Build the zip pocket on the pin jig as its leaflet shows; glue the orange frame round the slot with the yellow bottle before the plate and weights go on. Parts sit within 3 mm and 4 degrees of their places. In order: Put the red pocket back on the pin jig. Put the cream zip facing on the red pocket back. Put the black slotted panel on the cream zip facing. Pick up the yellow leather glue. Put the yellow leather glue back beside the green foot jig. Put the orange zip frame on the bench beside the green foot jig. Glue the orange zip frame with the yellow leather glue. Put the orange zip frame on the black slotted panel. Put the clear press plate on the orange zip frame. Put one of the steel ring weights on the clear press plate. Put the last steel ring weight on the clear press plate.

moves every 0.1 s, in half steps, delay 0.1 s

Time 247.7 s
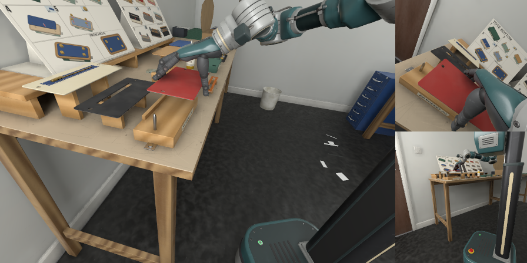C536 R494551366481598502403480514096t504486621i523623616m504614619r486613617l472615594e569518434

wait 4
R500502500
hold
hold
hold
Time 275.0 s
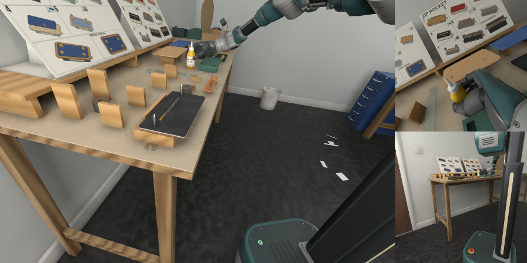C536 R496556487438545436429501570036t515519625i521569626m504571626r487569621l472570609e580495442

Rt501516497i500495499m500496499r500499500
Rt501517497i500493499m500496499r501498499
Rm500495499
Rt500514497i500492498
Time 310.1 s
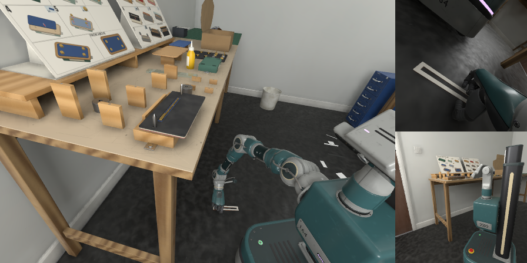C536 R556772422500600497499497400017t517524607i517569608m506544574r490540566l479539560e573649435

Rt500503498i500497498m500500497r500500497l500500497
Rt500502498l501500497
Rm500500497r500500497
R500502500t500504499i500496499m500500497r500500497l501501497
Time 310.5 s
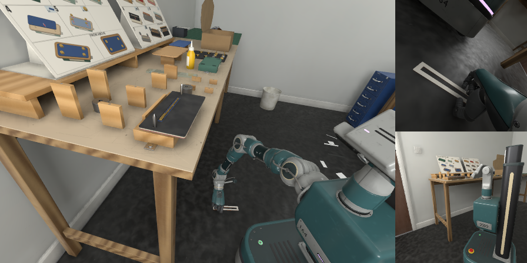C536 R556772422500600497499497400013t517527605i517567607m506544572r490540563l479539557e573649435

Rm500500497
Rm500500497r500500497l500500498
Rm500500497r500501497l500500498
Rm500500497l500500498
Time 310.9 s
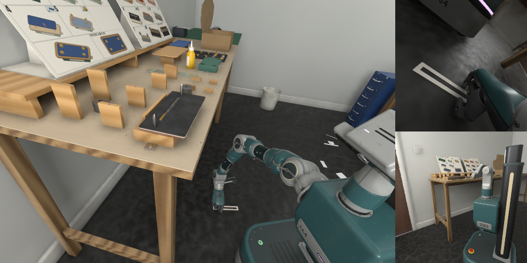C536 R556772422500600497499497400013t517527606i517566606m506544568r490540560l479540554e573649435

hold
Rm500500497r500501498l500501498
hold
Rt500503500i500498500m500501498
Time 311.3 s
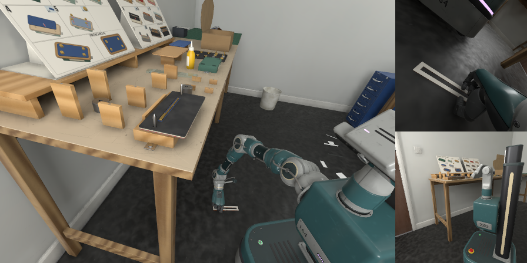C536 R556772422500600497499497400008t517530605i518563606m506544564r490541558l478540552e573649435

R500502500t500500501i500500501m500500501r500500501l500500501
Rt500495503i499505502m500500506r500498503l501499504
Rt500491502i499510502r500499505l501499507
Rt499491502i498511502m500500506l500499506
Rt500493501i499510502m500500506r500500503
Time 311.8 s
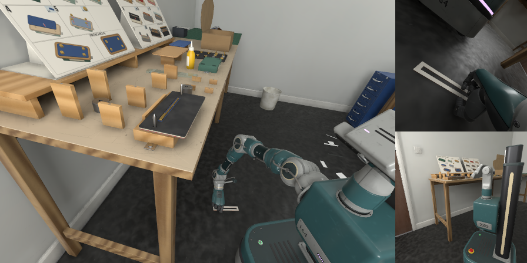C536 R556772422500600497499497400013t517527607i518566606m506544568r490540560l479540555e573649435

Rt500495500i499507502r500500502l500500502
Rt500497499r500500502
Ri500499500r500500502
Ri500499499r500500503
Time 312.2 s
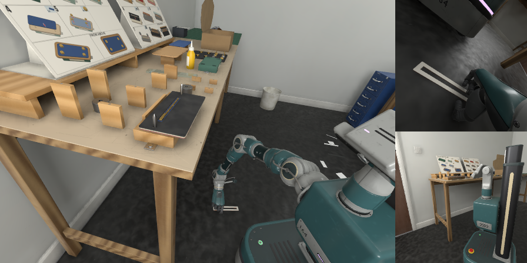C536 R556772422500600497499497400024t517520606i516576608m506544574r490540564l478539559e573649435

Rt500503500i500497499m500500499r500500501
Rt500506499i500495498m500500497r500501498l500500497
Rr500500497l501500497
Ri500497499m500500497r500500497
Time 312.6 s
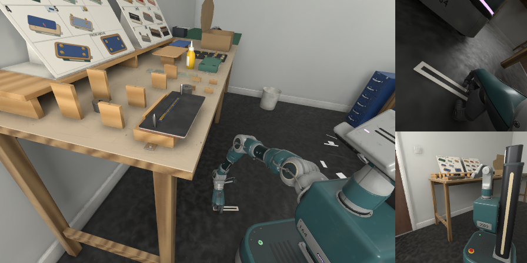C536 R556773422500600497499497400019t517523606i517571607m506544572r490540564l478540558e573649435

Rt500496501i500502501m500500503r500500502l500500502
R500502500r500500502l500500502
R500504500m500500503
Rr500500502l500500501
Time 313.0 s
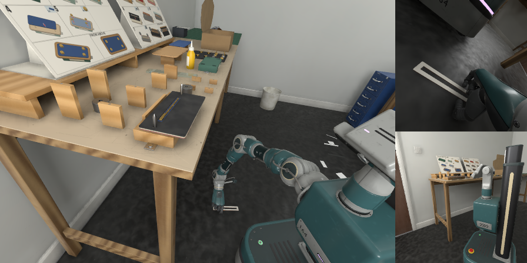C536 R556773422500600497499497400020t517523606i517572607m506544574r490540565l479539559e573650434

hold
Rt500497501
hold
Rt500496501
hold
Rt500496502
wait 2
Rt500501501i500496500
R498502502t501507501i501490501
Rt501510500i501490500
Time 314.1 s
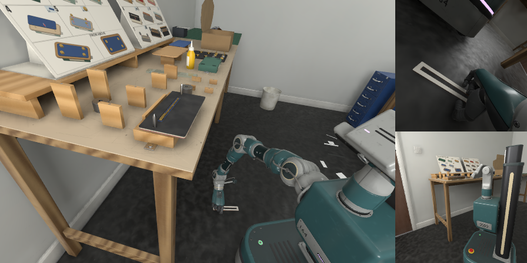C536 R556773422500600497499497400021t517522606i517572607m506544574r490540566l479539559e573649434

Rt500501500i500499500r500500499
Rt500503499i500498498m500500498r500500497l500500498
Rt500503498m500500497
Rt500505499i500496499m500500497r500500497l501500497
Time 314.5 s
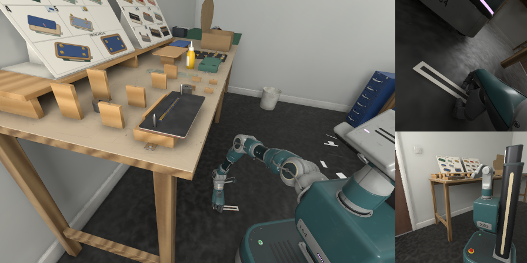C536 R556773422500600497499497400014t517525606i517566608m506544574r490540565l479539559e573649435

Ri501495499m500500497r500500497
Rm500500497l501501498
Ri501495498m500500497r500500497l500500498
Rm500500497r500500497l500500498
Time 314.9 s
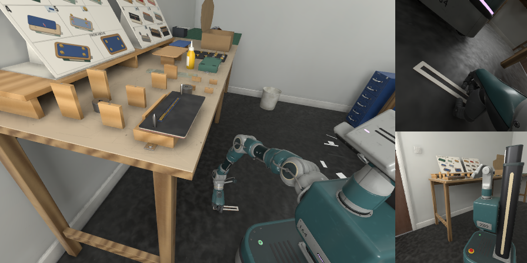C536 R556772422500600497499497400013t517526607i517566608m506544570r491540562l479540556e573649435

R502500500
R502494500m500500497r500501497l500501498
R500488500
R498484500m500500497l500501498
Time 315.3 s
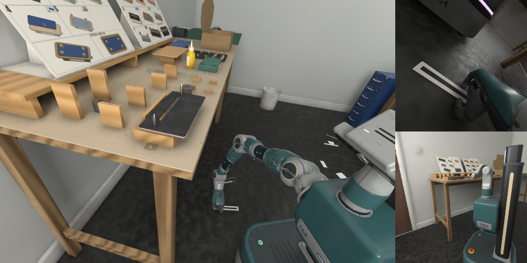C536 R556772422500600497499497400013t517526607i518566608m506544566r491540559l479540554e573649435

R500482498m500501498r499501499
R500478500
R500474500
R500470502m500501499r500501499l500501499
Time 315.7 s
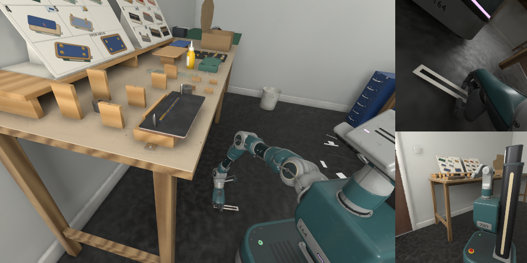C536 R556768422500600497499497400014t517526607i518566608m506545563r490541557l478541552e574645436

R500472502
R500484500
hold
hold
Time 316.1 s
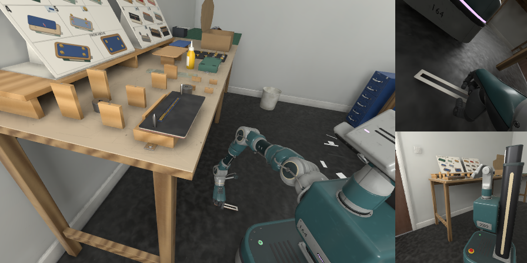C536 R556763422500600497499497400014t517526607i518566608m506546563r490542556l478542551e575640438

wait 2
R502498500501500504500
R502492502500500508500
R504486501499500515500
R504482499500500520500
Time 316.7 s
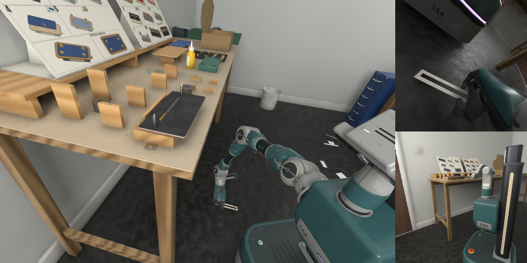C536 R556762422497600497499497400014t517526607i518566608m506546563r490542556l478542551e576638439

R508476498500500527500
R510472498499500531500
R510472500499500531500
R510474500501500533500
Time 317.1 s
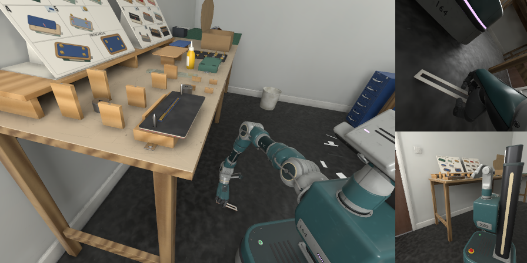C536 R557757422480598497500496400014t517526607i518566608m506546563r490542556l478542551e580632441

R512474499501500533500
R512476499499500533500
R512478499499500533500
R512480499500500535500
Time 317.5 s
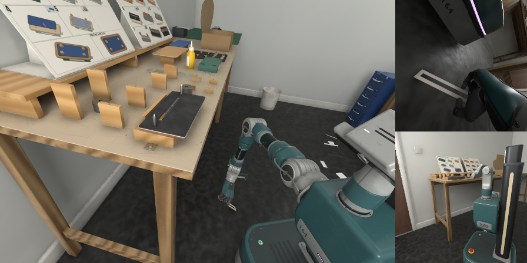C536 R558751422458591497500497400014t517526607i518566608m506546563r490542556l478542551e582627442

R512480499502500534500
R512484497501500533500
R512488497501500533500
R514490499499500533500
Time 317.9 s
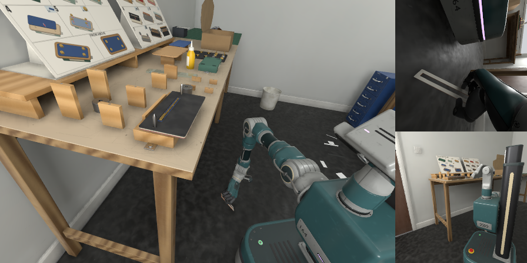C536 R560746422438578498501497400014t517526607i518566608m506546563r490542556l478542551e583627442

R515488501499500533500
R510482498501498533500
R489462494500492529500
R469442489500484520500
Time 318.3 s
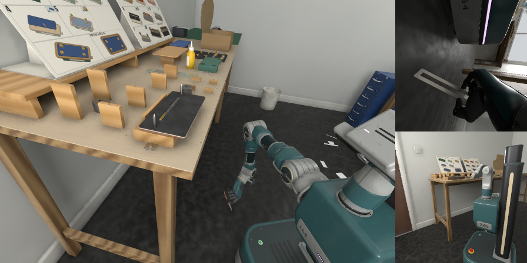C536 R561742422421562497502498400014t517526607i518566608m506546563r490542556l478542551e584632442

R454428486499476515500
R453424482498474511500
R455424481498474509500
R459422480500474508500
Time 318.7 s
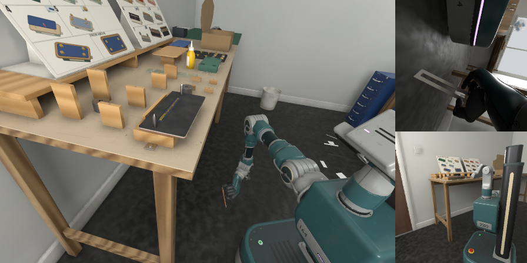C536 R553728418416552485516498401014t517526607i518566608m506546563r490542556l478542551e583621443

R468418476498476509500
R478416474496478509500e515428495
R486414474496480511500e517434492
R490414474496480511500
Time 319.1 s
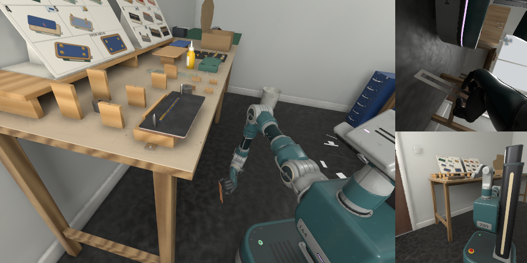C536 R547711413417547470533498406014t517526607i518566608m506546563r490542556l478542551e584607442

R492414473494480511500
R490414472494482511500
R492414471494482511500
R492414473494482510500
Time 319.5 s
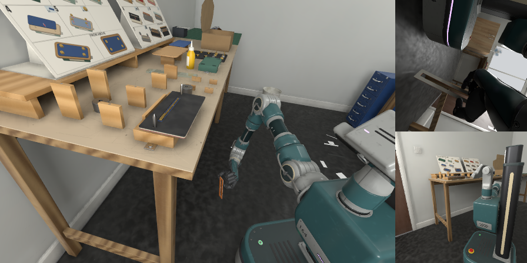C536 R545692407418539458546499411014t517526607i518566608m506546563r490542556l478542551e587593439

R492414475494484510500
R492412475494486510500
R493412477494486510500
R494412481492488510500
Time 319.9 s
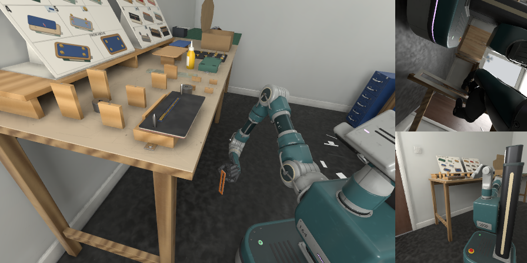C536 R543674401422532447556499417014t517526607i518566608m506546563r490542556l478542551e590580434

R495410485492490510500t500505497r500501500
R495416487494492510500e519450467
R498448492
R499482496
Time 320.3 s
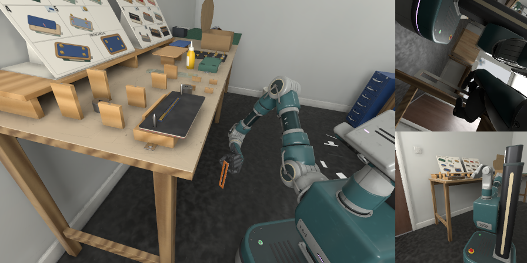C536 R542655397424524440562499422014t517527607i518566608m506546563r490543556l478542551e595569428

hold
hold
hold
hold
R500464500497500505500
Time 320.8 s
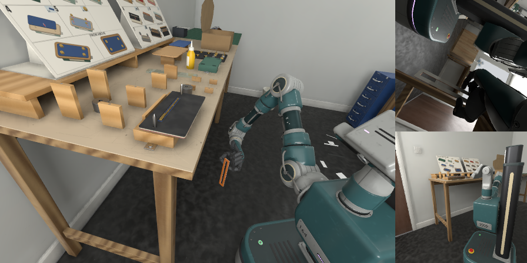C536 R542652396424523439563499422014t517527606i517567608m506546563r490543556l478542551e595568427

R500426500495500507500
R501406506493502508500
R503410514493504508500e532456460
R505412523493508508500e550468466
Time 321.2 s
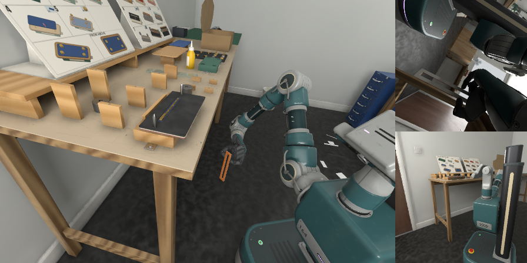C536 R542640397423519439562499422014t517527606i517567608m506546563r490543556l478542551e600561422

R507416529495510507500e581490478
R506418536495512507500e604512489
R507420539495514507500e614532497
R507426539495514507500e625564509
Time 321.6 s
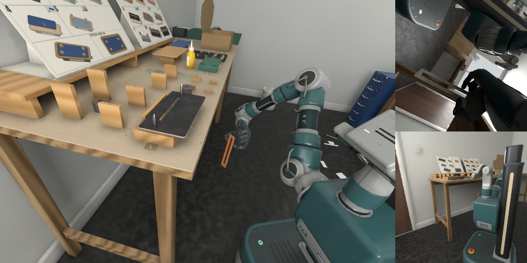C536 R543621403419513443557500418014t517527606i517567608m506546563r490543556l478542551e615558416

R506434538497514507500e623592520
R507436539497514507500e605602520
R506430544497516507500e581596515
R507424548497518507500e558584512
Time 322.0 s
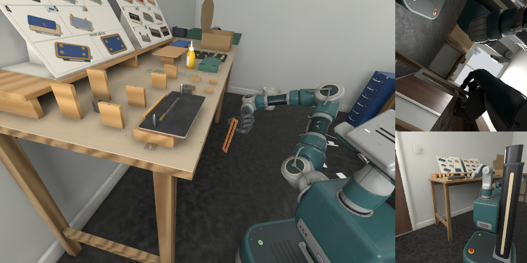C536 R545606412413508451549500413014t517527606i517567608m506546563r490543556l478542551e639574419

R508422547497518507500e540560505
R508422545497518505500e523540503
R506422544497518505500e513532505
R506422544497518507500e507544515
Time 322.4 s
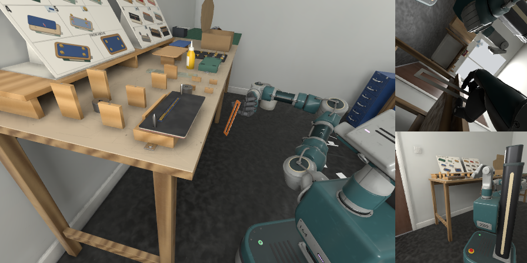C536 R547590422407504463538500407014t517527606i517567608m506546563r490543556l478542551e648587421

R506420544497518507500e499550523
R506420544499518506500e491546525
R507420541499518504500e483540526
R508420543499520504500e477536528
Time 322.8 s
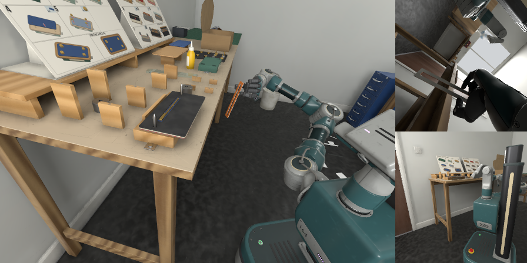C536 R548573432403500474526500403014t517527606i517567608m506546563r490543556l478542551e648596424

R508420545499520504500e468524530
R506422546499520504500e461514529
R506422544499522504500e466494520
R503420542499522506500e473470508
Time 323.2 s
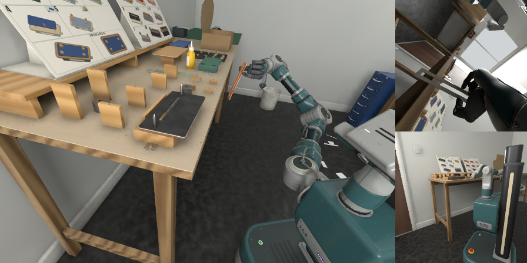C536 R550556442401497488512500401014t517527606i517567608m506546563r490543556l478542551e642601430

R500418539501524506500
R485424532500522510500
R464432524502520516500
R439450520503516522500
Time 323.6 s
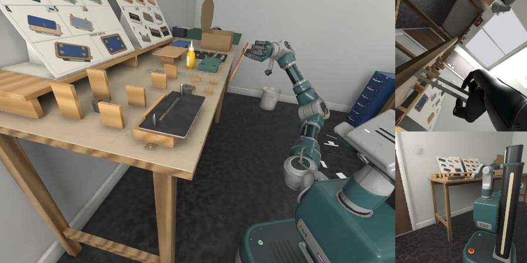C536 R549539451400493504496500400014t517527606i517567608m506546563r490543556l478542551e637593430

R422466517503510524500
R414488517503506524500
R416506517503502524500
R431514513505502521500
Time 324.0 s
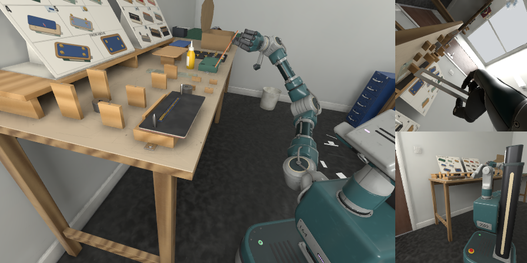C536 R535530456403478511489501401014t517527606i517567608m506546563r490543556l478542551e628592434

R451516509503500516500
R474510504502500510500
R490506500
R498502498
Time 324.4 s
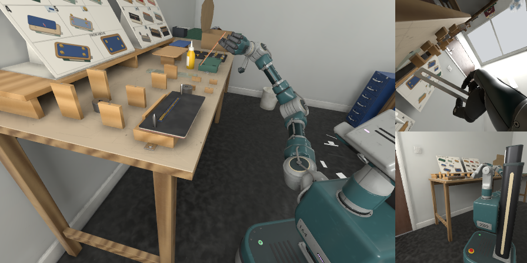C536 R524532458407466511488501401014t517527606i517567608m506546563r490543556l478542551e620597439

hold
R500502498
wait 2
R503504497500500502500
R505506497501500504500
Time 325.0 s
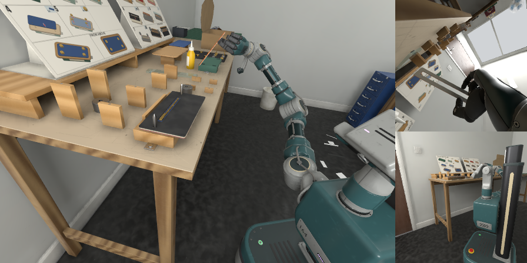C536 R524533458407466511488501401014t517527606i517567608m506546563r490543556l478542551e620598439

R509510496502502510500
R513516495503502514500
R520524496502500518500
R525530492502500520500
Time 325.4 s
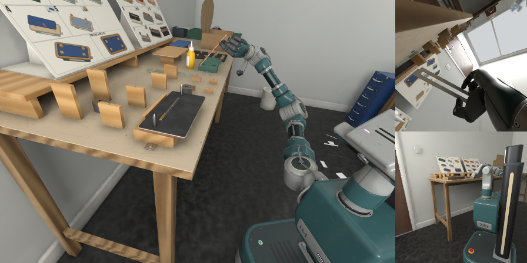C536 R526534458409460512487501401014t517527606i517567608m506546563r490543556l478542551e622603439

R527538492503502522500
R529544492505502523500
R529548493505502523500
R529548493505502523500
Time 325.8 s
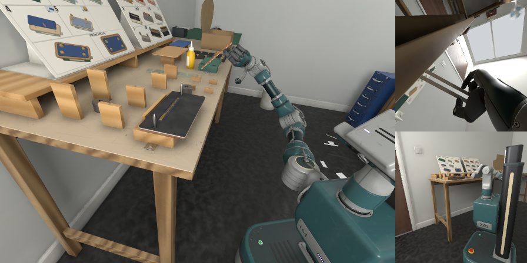C536 R531541457417446512485501401014t517527606i517567608m506546563r490543556l478542551e626616440

R527548492505502523500
R525546492505500523500t500504499
R521544493503500524500
R517540492503502524500
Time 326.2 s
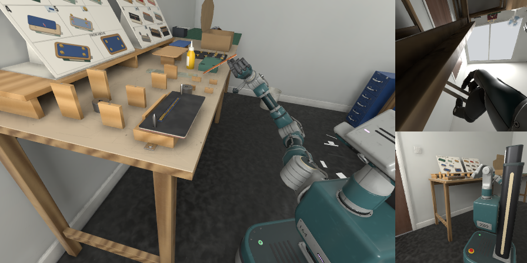C536 R538551456428432511484501401014t517527606i517567608m506546563r490543556l478542551e629631438

R512536491506502525500
R511532493506502525500
R507530494506500525500
R507530494506500525500
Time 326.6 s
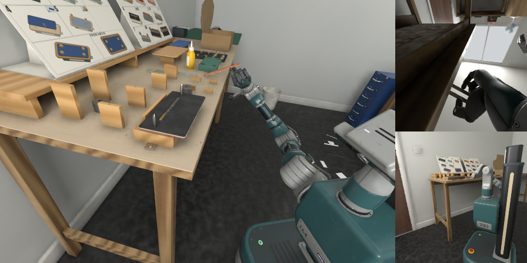C536 R541558455442419510482501402014t517527607i518566608m506546563r490543556l478542551e627643436

R505530495505502523500
R505528495505502521500
R501524496504502518500
R501518496503500516500
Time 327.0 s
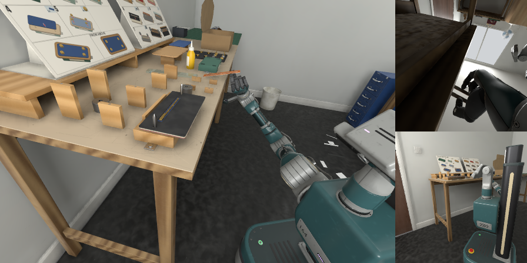C536 R543564455456410508481501402014t517527607i518566608m506546563r490543556l478542551e623651434

R501512496503500512500
R499510496502500508500
R500506498
hold
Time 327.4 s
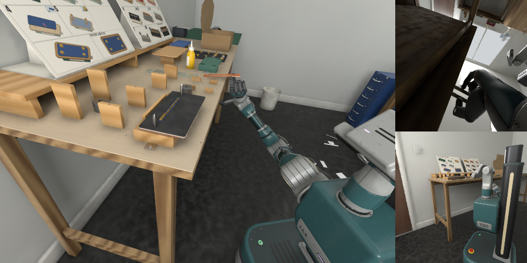C536 R544567454465407507480500402014t517527607i518566608m506546563r490543556l478542551e620655433

hold
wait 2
R498504498501500504500
R496510499502500508500
R496514499502500510500
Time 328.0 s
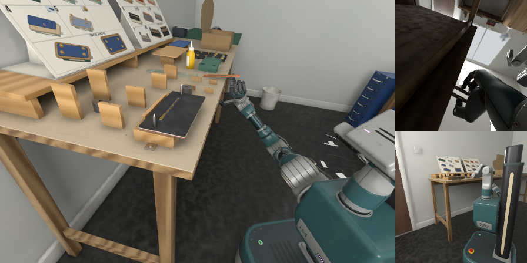C536 R544567454466406506480500402014t517527607i518566608m506546563r490543556l478542551e620655433

R496514501502500510500
R496512501502500510500
R496510499504500509500
R498506498
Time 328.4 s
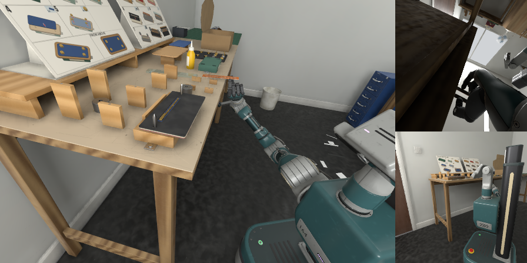C536 R543570455473404505480500402014t517527607i518566608m506546563r490543556l478542551e617657433

hold
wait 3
Rt500502499i500497499
Rt499500500i500499500
Rt500499500i500501500
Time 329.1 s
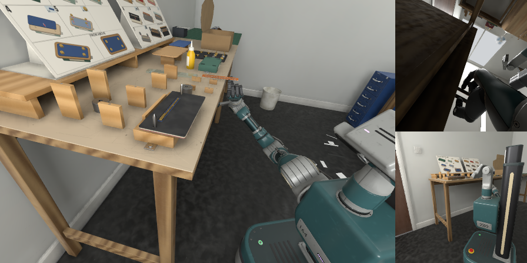C536 R543570454475403504480501402014t517527607i517566608m506546563r490543556l478542551e615658433

Rt500498500i500502500
Rt500497500i500503500
Rt499493500i499507500m500499505r500500503l500499501
Rt498492500i499508500m500498507r500499504l501498505
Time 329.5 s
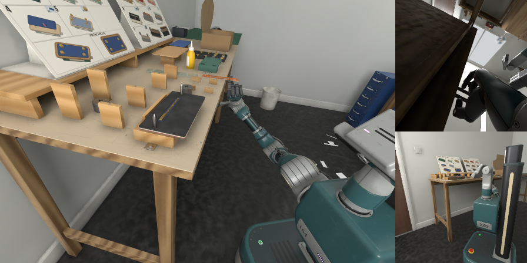C536 R543570454475403504480501402017t517525607i517568608m506546563r490543556l478542551e616658433

Rt499494500m500498507r500498507l500498504
Rm500500506l501498506
Rm500500505r500500503
Rr500500502l501500504
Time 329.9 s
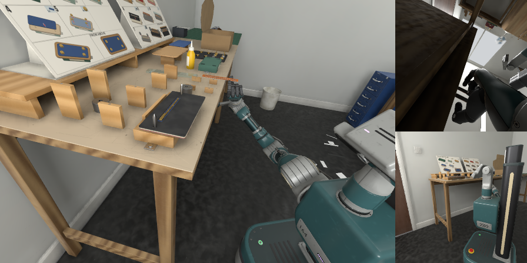C536 R543570454475403504480501402027t516517607i516576608m506543571r490541563l478539556e616658433

Rr500500502l500500502
hold
Rr500499501
Rr500499501
R503512497
R511528495e505522487
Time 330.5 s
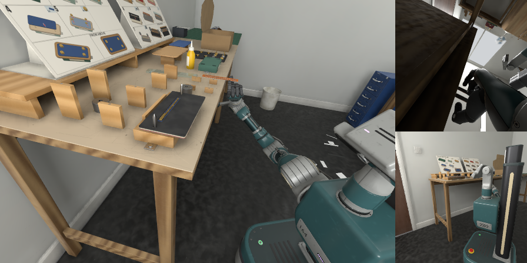C536 R543570454475403504480501402027t516517607i516576608m506544574r490540566l479539559e616658433

R531546491e523534474
R562556484
R572560484499492496500
R559556491498476490500
